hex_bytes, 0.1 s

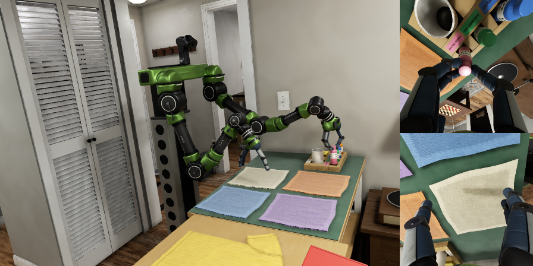R 204 515 1443, 0 100 0, -74 0 68, 126, tips 0 -75 146, 12 74 147, -12 74 147. L 631 492 1527, 4 100 -7, 100 -3 9, 14, tips 0 15 145, 12 -16 147, -12 -15 146. Base. Camera 1437, -3 22 98, 99 12 0

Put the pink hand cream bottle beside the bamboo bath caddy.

8008008008008008000008008008008008008008008008007FF7FD821800800800FFF800800800800800800800800800800800800
